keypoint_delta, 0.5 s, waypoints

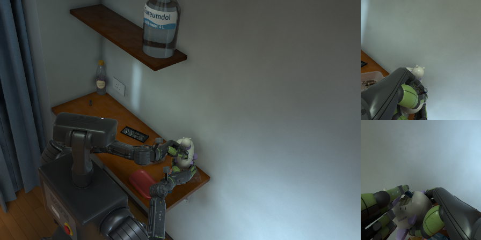R 172 1134 1093, 3 11 99, 100 3 -3, 73, tips 16 3 125, 21 92 126, 4 90 125, -12 85 121, -28 104 102. L 169 1053 1068, 93 37 -4, -5 1 -100, 2, tips 16 -35 125, 16 -60 126, 7 -44 68, -10 -41 60, -22 -40 54. Base. Camera 1271, 9 62 78, 99 -14 0

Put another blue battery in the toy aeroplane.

R500500500514499500485498501t505554487i499463495m500480497r500500500l500501499 L499506500501499493501499506t500505500i500495500m500500499l500500500
